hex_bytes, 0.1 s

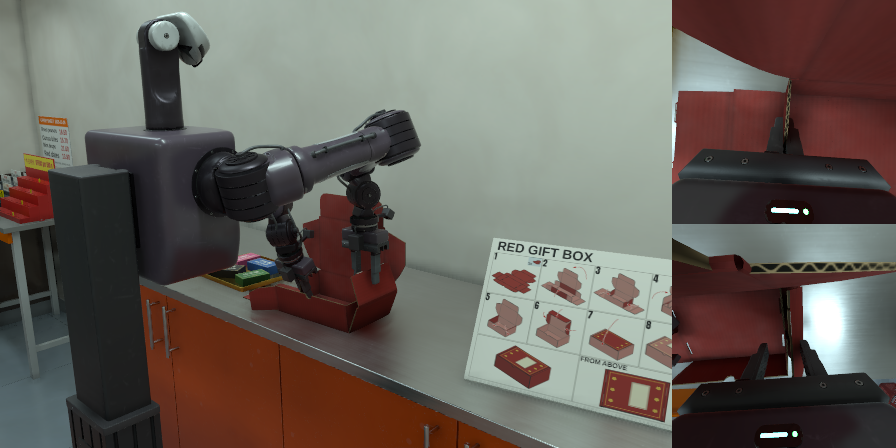R 64 497 1486, 2 100 -3, 75 -4 -66, 45. L -93 603 1668, 28 92 28, 73 -1 -69, 3. Base. Camera 620, -1 24 97, 100 2 0

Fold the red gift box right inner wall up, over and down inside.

7FA8897CA98C8047FE98080080B7FE800800800FF9800800800
